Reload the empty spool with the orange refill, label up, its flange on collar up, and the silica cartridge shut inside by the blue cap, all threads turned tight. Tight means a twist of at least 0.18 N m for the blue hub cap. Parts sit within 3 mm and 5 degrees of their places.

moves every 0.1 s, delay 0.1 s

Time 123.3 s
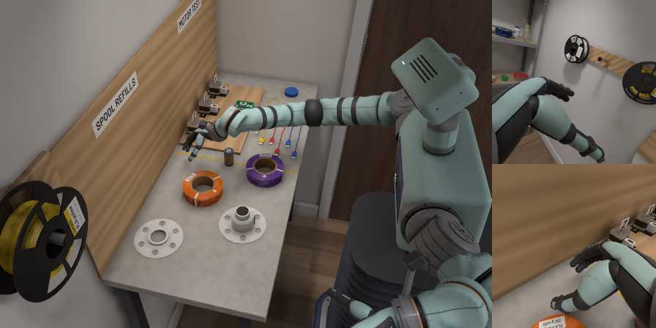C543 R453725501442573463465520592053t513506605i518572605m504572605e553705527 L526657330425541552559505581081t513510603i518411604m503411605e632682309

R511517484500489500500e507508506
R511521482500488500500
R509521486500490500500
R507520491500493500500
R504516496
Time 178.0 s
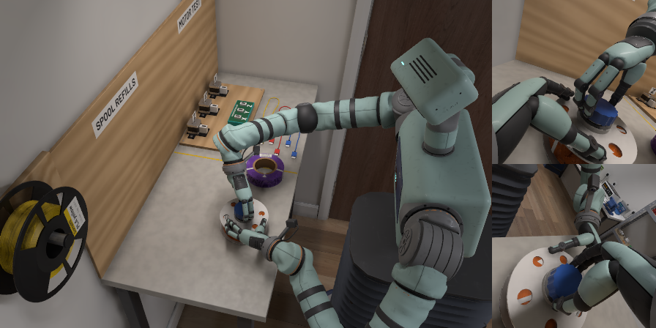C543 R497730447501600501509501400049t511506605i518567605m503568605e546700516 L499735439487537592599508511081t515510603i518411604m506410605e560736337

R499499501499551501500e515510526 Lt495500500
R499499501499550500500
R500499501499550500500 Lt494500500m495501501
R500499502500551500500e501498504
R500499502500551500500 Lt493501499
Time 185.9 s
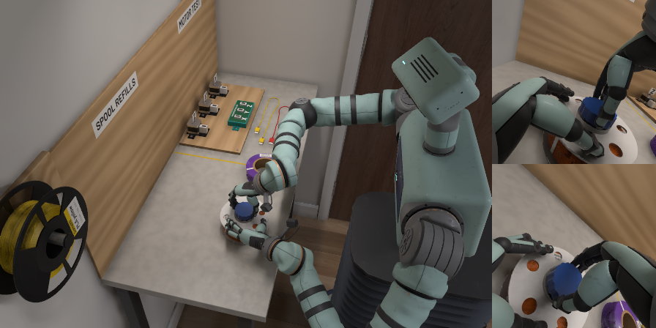C543 R497730448500600500413500549048t512508604i517569605m502568605e541691507 L499734439487537592599509511081t516507603i518411604m503411605e560736337

Lm496503501
hold
hold
R500498500500499500500t503521497i500487498m501492498
R500498500500497500500t501510500i500494500m501496500 L500504501
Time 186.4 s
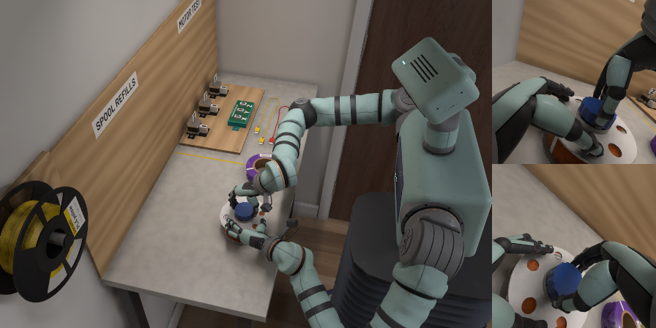C543 R497730448500600500412500548048t512508604i517569605m502568605e541691507 L499734439487537592599509511081t515507603i518411604m503410605e560736337

R500498500501495500500t499500500i500501500m500501500
R501498500501491500500t500499500 Lt496499500
R501498500500481500500t500498500i500501500m500502500 Lt499500500
R501499500500471500500t500498500i500501500m500502500 Lt495499500
R501499501500459500500t500496500i500503500m500503500 L501503502t494499499
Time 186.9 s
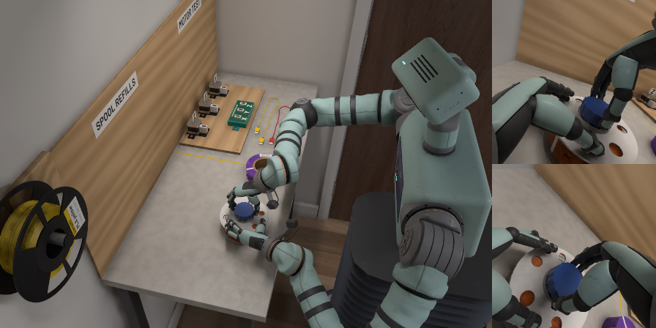C543 R497730447500600500402499521054t512505604i517572605m502571605e544695513 L498735439487537592599509511081t516507603i518411604m504411606e560736337

R501499501500450500500t500494500i500508500m501508500
R501499502500446500500t500496500i500506500m501506500
R501499502499445500500i500503500 Lm495504500
R500499502499445500500
R500499501500445500500e502504501
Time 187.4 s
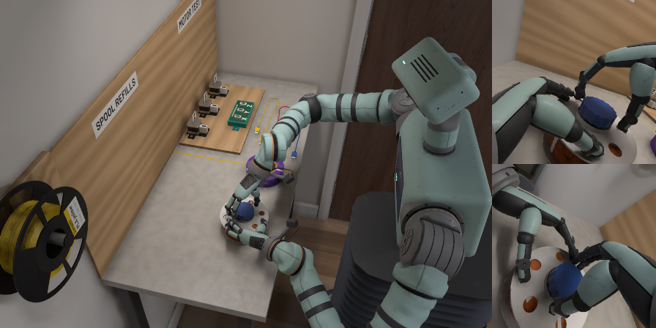C543 R497730448499600500429500429065t512501604i517578605m503578605e551699526 L499734439487537592599509511081t515507602i518411604m504410605e560736337

R500499501500445500500t501500500
R500499501499445499500
R500499500499445499500
R500499500500445500500 Lm494505501
R501498500500445501500
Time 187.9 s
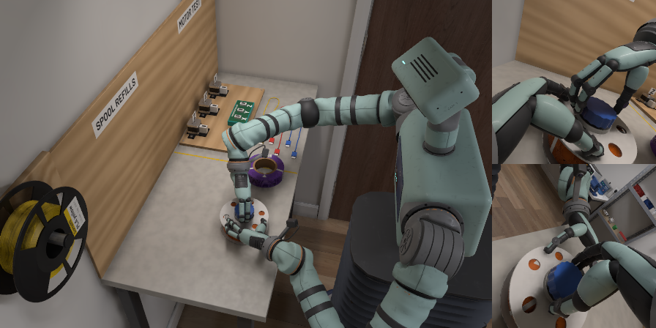C543 R497730448500600500525500403065t513501604i517578605m503578605e545697514 L499734439487537592599509511081t515507602i518411604m504410605e560736337

R501498500500448500500
R501498500500468500500
R501499500500489501500
hold
R501499502501500500500
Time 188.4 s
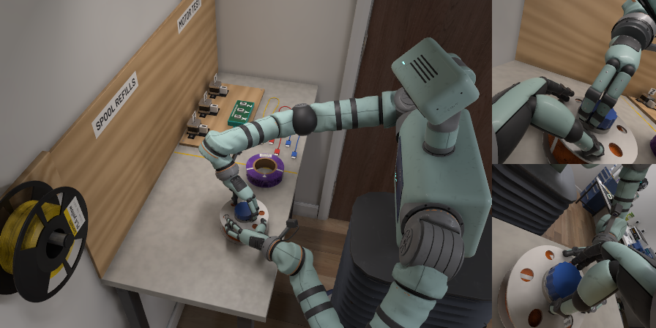C543 R497730448500600499568499427065t513501604i517578605m503578605e540691501 L499734439487537592599509511081t516507602i518411604m504410605e560736337

hold
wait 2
Rt500503500i500496500m500497500
Rt500505500i500495500m500495500
Rt500505500i500495500
Rt500505500i501495500m500495500
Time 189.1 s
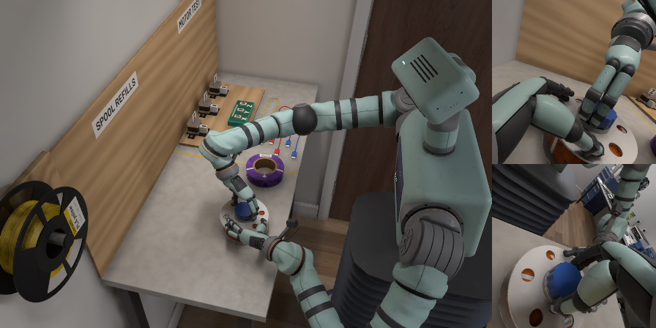C543 R497730448500600499568499427058t513504604i517574605m503575605e540691500 L499734439487537592599509511081t516507602i518411604m504410605e560736337

Rt500505500i501495500m500495500
Rt500505500i500495500m500495500 Lm494504500
Rt500499500i499500500m500495500
Rt500505500i500496500m500499499
Rt500514499i500491500m500496499
Rt501523497i500486499m500494499
R500499501500503500500t501523497i499486499m500493499
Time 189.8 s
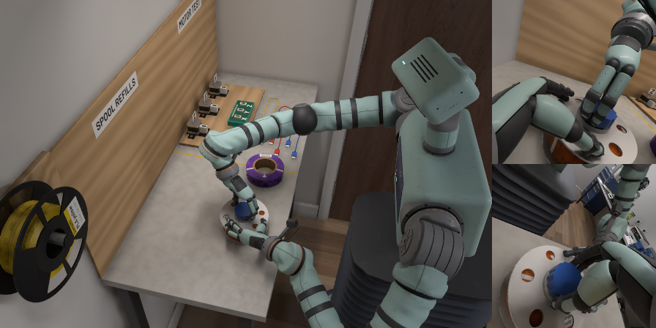C543 R497730448500600499568499427050t513507604i518570605m503570605e540691500 L499734439487537592599509511081t516507602i518411604m503410605e560736337

R501499500500513500500t501524497i499484498m500491499
R501499500500524500500 Lm494505501
R501499501500537500500
R500499501500546500500t501524496
R500499501499548500500e517516536
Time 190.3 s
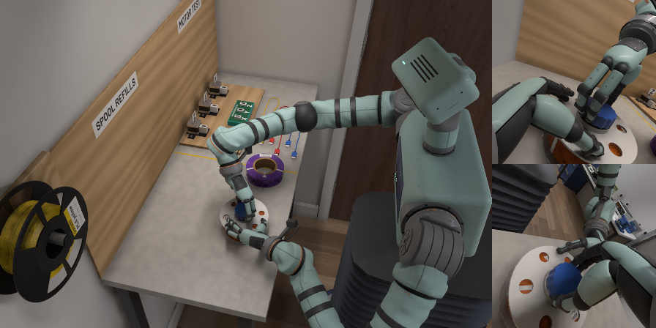C543 R497730448500600500530500405049t513508605i518570605m503570605e545696515 L499734439487537592599509511081t516507602i518411604m503410605e560736337

R500499500499549501500
R500499500500549500500
R500499500500549500500e508498518 Lm495505501
R500499500499549500500
R500499500499549500500
